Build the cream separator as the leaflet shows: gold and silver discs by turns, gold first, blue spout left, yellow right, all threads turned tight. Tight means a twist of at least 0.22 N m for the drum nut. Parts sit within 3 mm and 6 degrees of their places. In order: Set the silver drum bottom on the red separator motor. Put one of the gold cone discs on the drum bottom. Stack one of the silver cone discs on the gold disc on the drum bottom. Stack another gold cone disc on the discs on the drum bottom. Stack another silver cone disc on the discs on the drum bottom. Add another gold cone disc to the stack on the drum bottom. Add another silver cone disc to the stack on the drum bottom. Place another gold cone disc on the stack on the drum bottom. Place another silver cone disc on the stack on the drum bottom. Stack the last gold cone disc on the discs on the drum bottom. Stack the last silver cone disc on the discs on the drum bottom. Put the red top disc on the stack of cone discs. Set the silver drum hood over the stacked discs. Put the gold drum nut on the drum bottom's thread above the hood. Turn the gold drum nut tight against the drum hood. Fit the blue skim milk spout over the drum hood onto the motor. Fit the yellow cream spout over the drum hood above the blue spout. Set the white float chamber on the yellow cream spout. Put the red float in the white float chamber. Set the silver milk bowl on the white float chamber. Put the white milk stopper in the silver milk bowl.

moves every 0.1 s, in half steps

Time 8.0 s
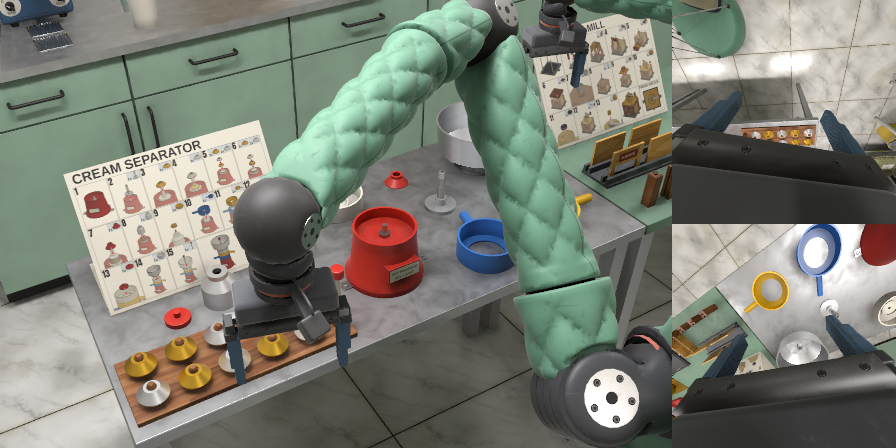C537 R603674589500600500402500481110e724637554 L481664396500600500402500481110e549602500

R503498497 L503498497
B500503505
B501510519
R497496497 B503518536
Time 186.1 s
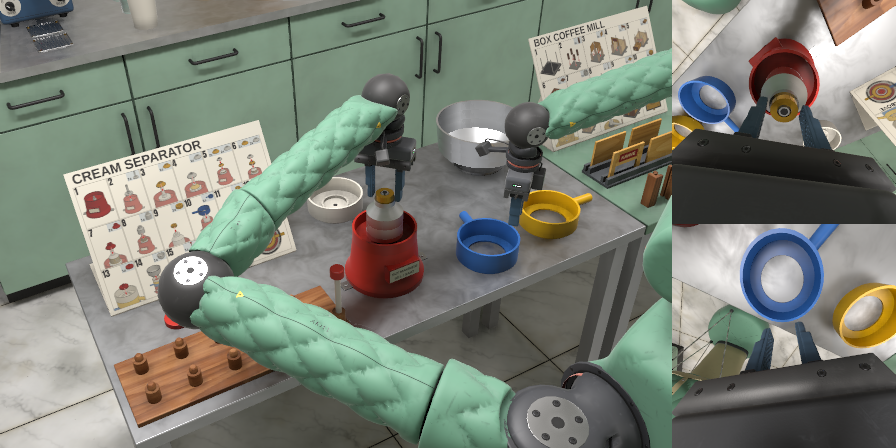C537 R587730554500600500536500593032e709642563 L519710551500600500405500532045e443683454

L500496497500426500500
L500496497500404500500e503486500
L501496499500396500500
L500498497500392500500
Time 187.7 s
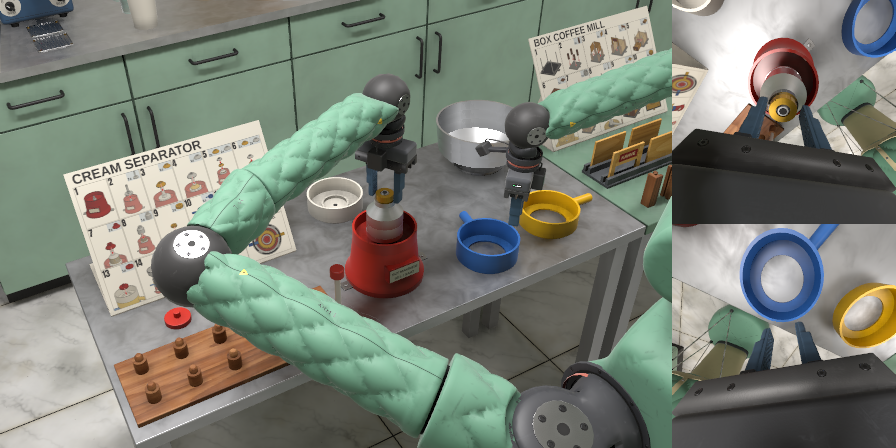C537 R587730554500600500536500593032e709642563 L519710550500600500589500455045e444667449

L500496497500392500500
L500498497500392500500e508480503
L501496499500394500500
L501496499500398500500
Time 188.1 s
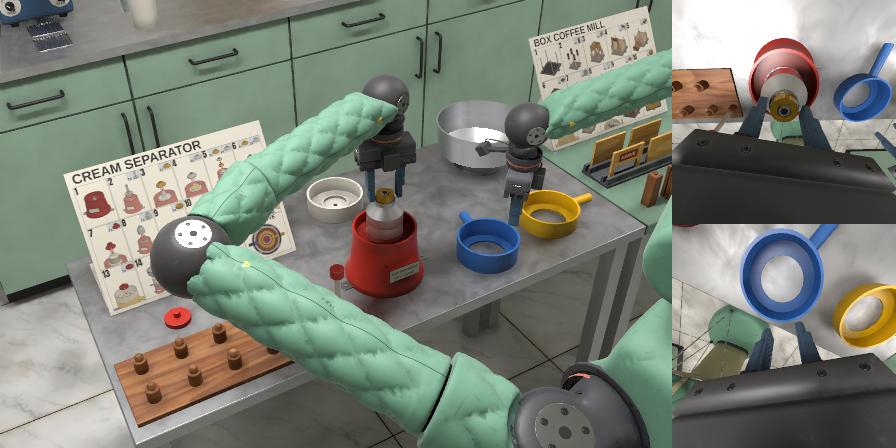C537 R587730554500600500536500593032e709642563 L519710550500600500595500532045e445662448

L500496497500416500500
L500498497500436500500
L500498497500466500500
hold
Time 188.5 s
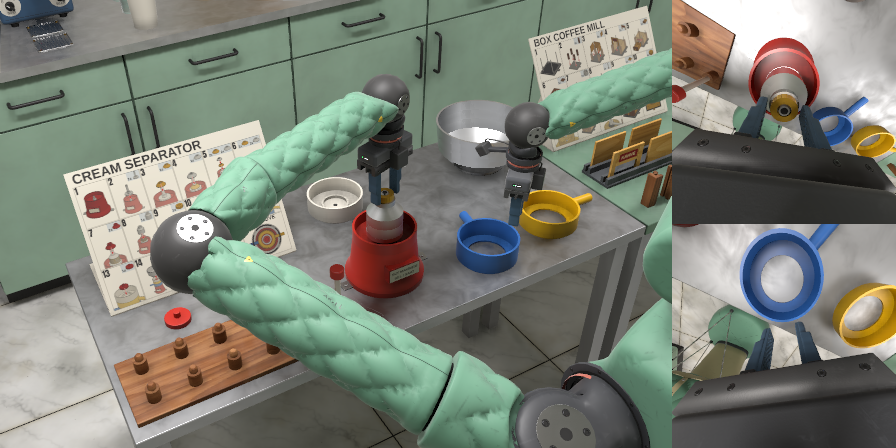C537 R587730554500600500536500593032e709642563 L519710550500600500570500572045e446659447

hold
L500496497500500500460
L500496497500500500460e505498509
L500498500500500500460
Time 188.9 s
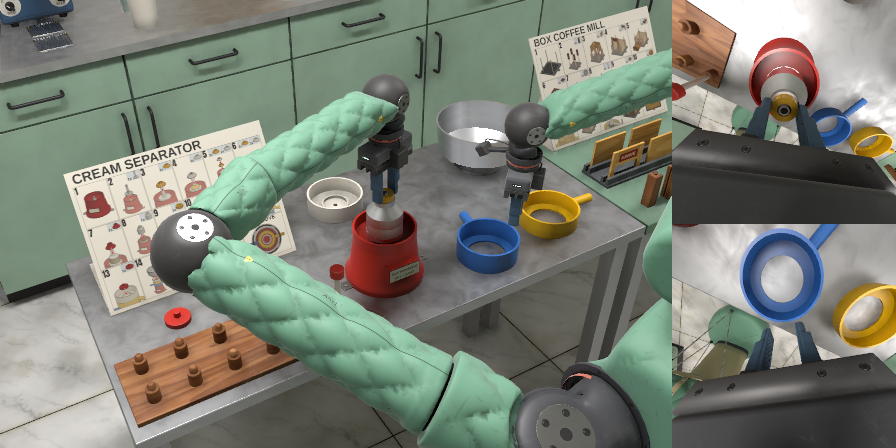C537 R587730554500600500536500593032e709642563 L519710550500600500569500572035e446659447

L500498500501500501490
L500498497501500501490
L500498497500500500490
hold
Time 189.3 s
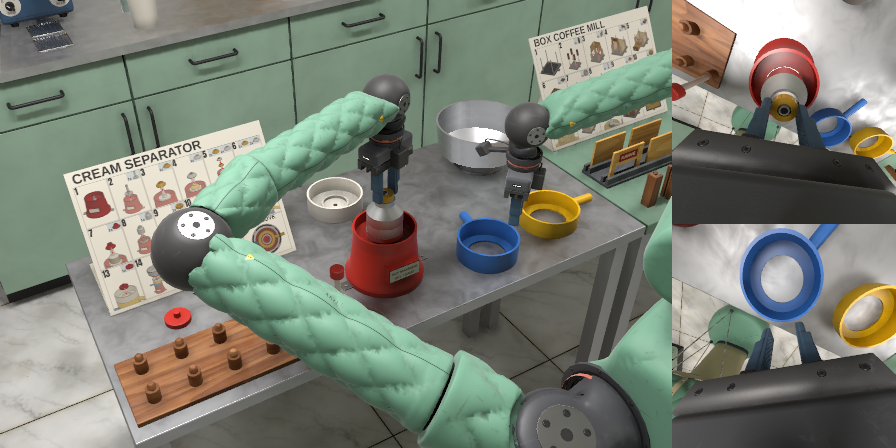C537 R587730554500600500536500593032e709642563 L519710550500600500569500572035e446658447

hold
hold
hold
L500498497500524500500
L500498497500550500500
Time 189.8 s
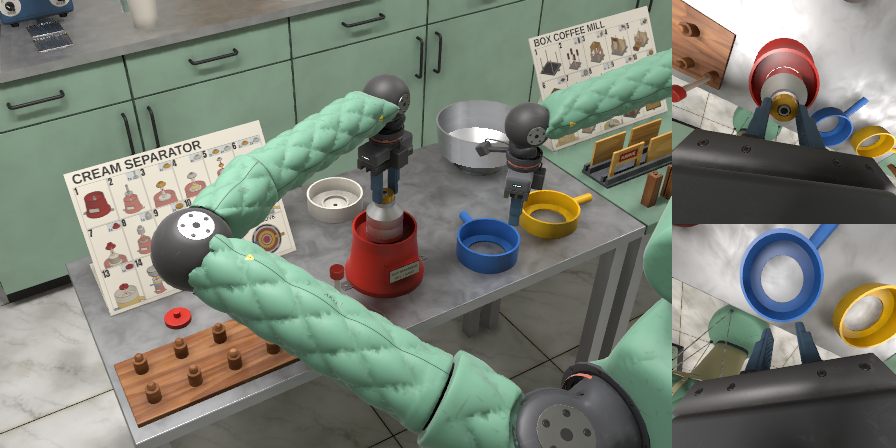C537 R587730554500600500536500593032e709642563 L519710550500600500574500568035e446659447

L499498499500578500500
L499498499500600500500e496530514
L501498499500610500500
L501498499500610500500
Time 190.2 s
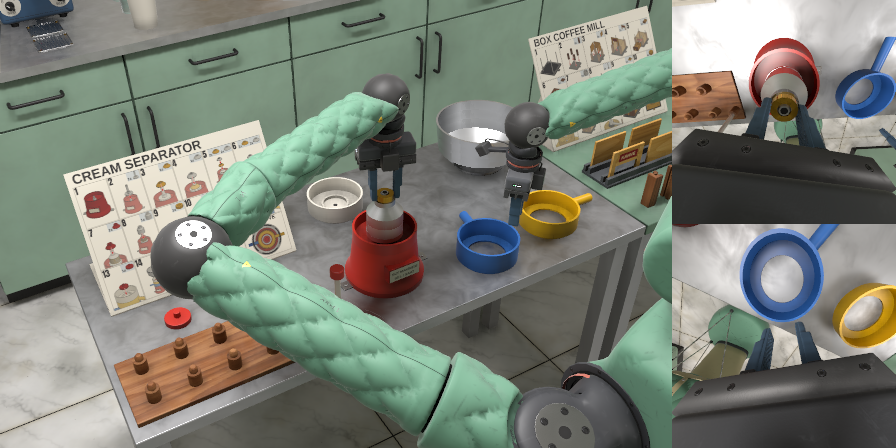C537 R587730554500600500536500593032e709642563 L519710550500600500600500508035e445663449

L501498499501612499500e498532515
L500498497501610499500
L501498499501588499500
L501498499499564499500
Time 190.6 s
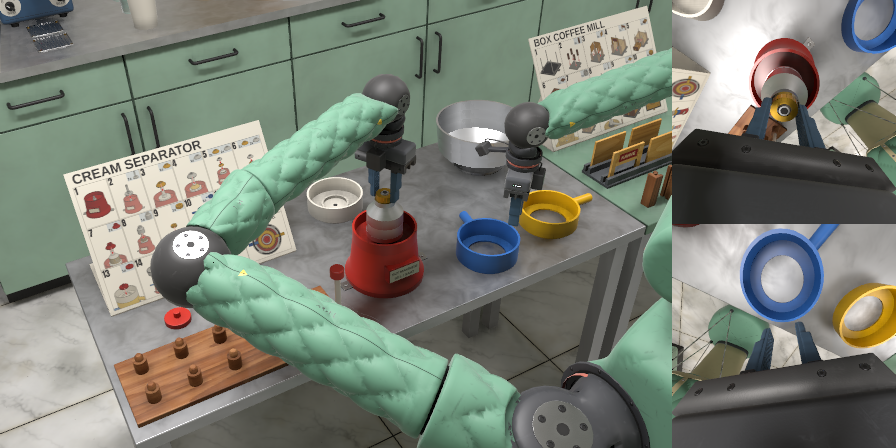C537 R587730554500600500536500593032e709642563 L519710550500600500579500438035e444669450

L501498499499544499500
L503498497500528500500e501508507
L503498497500524500500
L503498497500530500500
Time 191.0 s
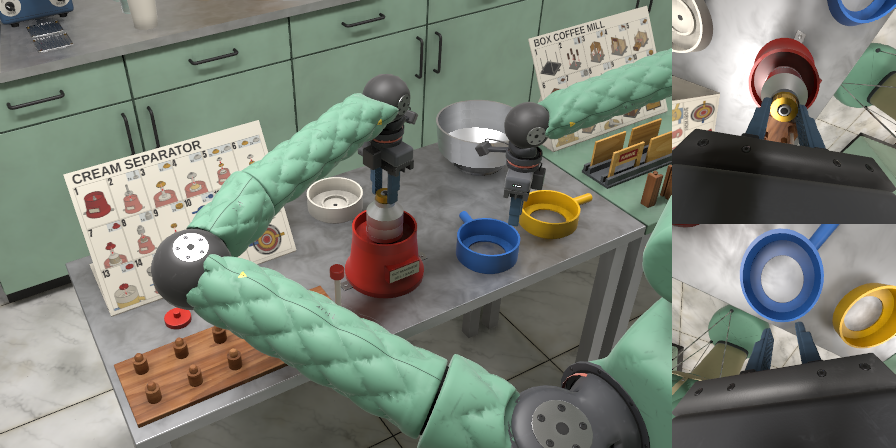C537 R587730554500600500536500593032e709642563 L519710550499600500560500420035e444670450

L501498499499534499500
L501498499499532499500
L503498497500532500500
L502498496501534499500
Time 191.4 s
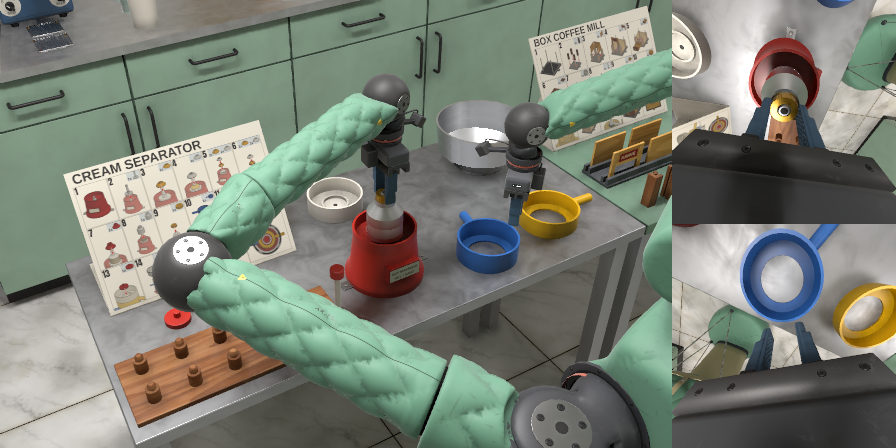C537 R587730554500600500536500593032e709642563 L519710551499600500539500408035e444671451

L502498496500534497500
L501498499499534499500e502510509
L503498497500534500500
L503498497500534500500
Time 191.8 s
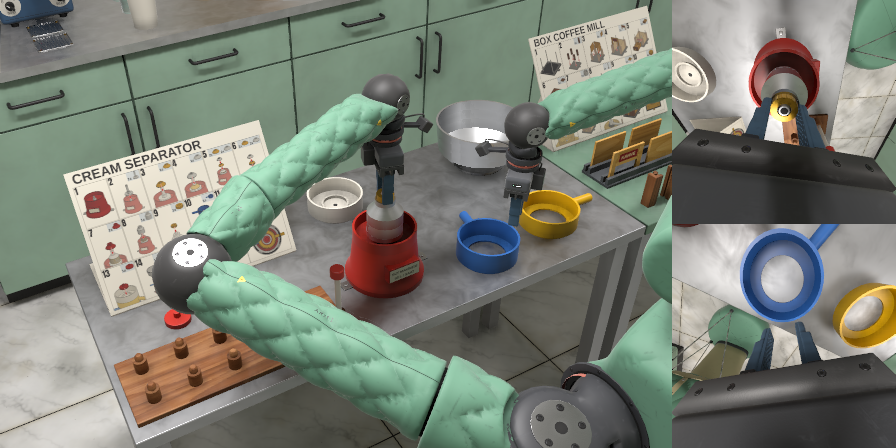C537 R587730554500600500536500593032e709642563 L519710551500600500515500401035e443673451

L503498497499534499500
L501498499499534499500
L500498497500534500500
L502498496500534500500
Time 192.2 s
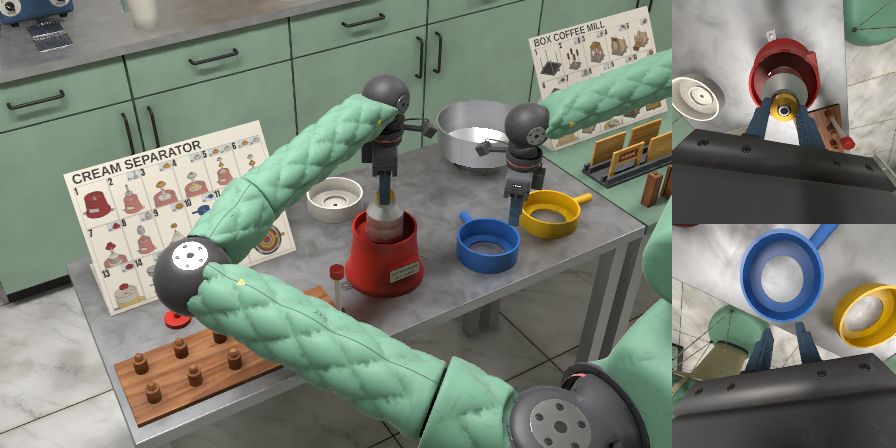C537 R587730554500600500536500593032e709642563 L519710551500600500490500401035e443674451

L502498496500534500500
L500498497500534500500e504508510
L500498497499532499500
L500498497500532500500
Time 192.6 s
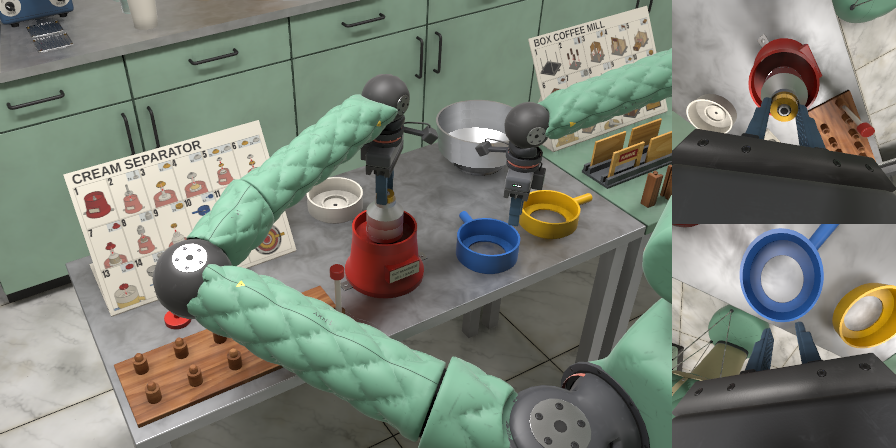C537 R587730554500600500536500593032e709642563 L519710551500600500466500406035e443675451

L503496497500534500500
L503496497500534500500
L500496497500526500500
L500498497500518500500
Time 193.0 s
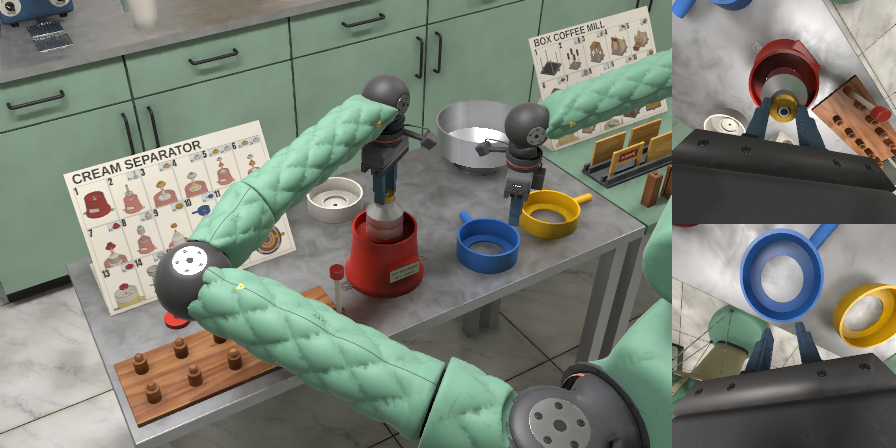C537 R587730554500600500536500593032e709642563 L519710550500600500446500416035e443677452

L500498497500514500500
L500498497500512500500
L500498497500512500500
L500496497500514500500
